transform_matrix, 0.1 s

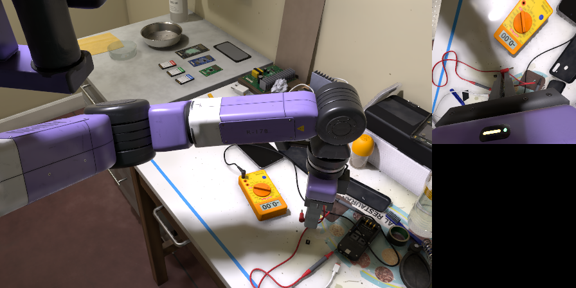R 737 400 44, 0 0 -100, 9 100 0, 6. Camera 640 -107 667, -13 74 -66, 98 18 -1
matrix: -0.996 0.087 -0.001 0.737 0.087 0.996 -0.001 0.400 0.001 -0.001 -1.000 0.044; gripper: 0.006

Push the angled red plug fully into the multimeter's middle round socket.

matrix: -0.999 0.044 0.012 0.735 0.044 0.999 0.018 0.403 -0.011 0.019 -1.000 0.048; gripper: 0.000
